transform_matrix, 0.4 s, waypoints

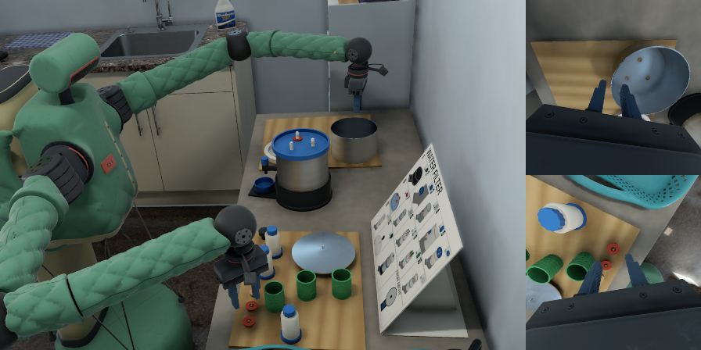R 642 -555 98, 0 0 -100, -82 -57 0, 42. L 947 319 148, -1 0 -100, -22 -97 0, 26. Base. Camera 832 -1430 984, -12 84 -53, 99 9 -8
right matrix: 0.574 -0.819 -0.001 0.642 -0.819 -0.574 0.003 -0.555 -0.003 -0.001 -1.000 0.098; gripper: 0.042
left matrix: 0.975 -0.223 -0.005 0.947 -0.223 -0.975 0.004 0.319 -0.006 -0.003 -1.000 0.148; gripper: 0.026
base: 0.000 0.000 0.000

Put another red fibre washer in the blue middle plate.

right matrix: 0.581 -0.814 -0.001 0.641 -0.814 -0.581 0.004 -0.553 -0.004 -0.002 -1.000 0.028
left matrix: 0.975 -0.224 -0.005 0.947 -0.224 -0.975 0.003 0.319 -0.006 -0.002 -1.000 0.148
